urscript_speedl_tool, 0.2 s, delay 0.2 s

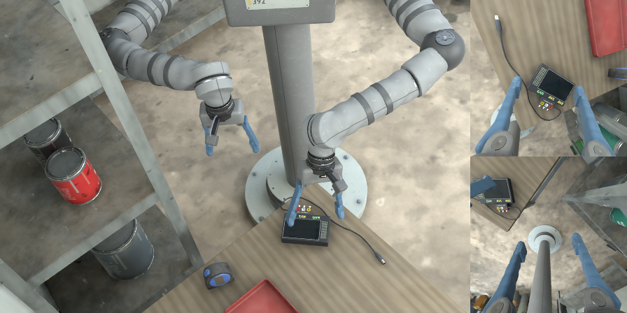R -184 1052 867, 0 100 6, -100 0 5, 103. L 5 1179 720, -15 94 -31, -96 -22 -19, 116. Camera 1248, -13 78 62, 99 17 0

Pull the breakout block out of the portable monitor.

speedl(in_tool([0.039, -0.094, 0.050, 0.01, -0.06, 0.08]), a=5) # right
rq_move(66) # right
speedl(in_tool([0.025, -0.024, -0.013, -0.05, -0.39, -0.59]), a=5) # left
rq_move(24) # left
